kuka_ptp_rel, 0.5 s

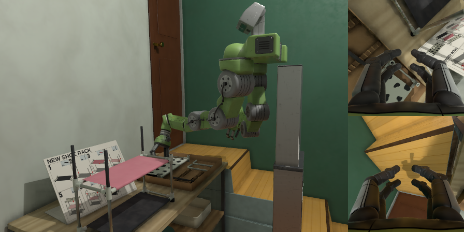R joints 62 -21 55 78 150 99 15, 313 -629 944, 24 -44 -86, 33 87 -36, 24, tips 18 -20 146, 18 20 146, -18 20 146, -18 -21 147. L joints -30 27 41 23 18 -130 -58, 566 49 922, 4 52 -85, 65 63 41, 19, tips 19 18 147, 18 -18 146, -18 -18 147, -18 18 147. Torso joints 769. Base. Camera -182 1253 1373, 46 -88 -14, -89 -46 -3

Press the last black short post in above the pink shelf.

R: GRIP(23.7)
L: PTP_REL {A1 1.20, A2 -10.77, A3 8.87, A4 4.72, A5 9.63, A6 5.64, A7 11.36}
L: GRIP(19.7)
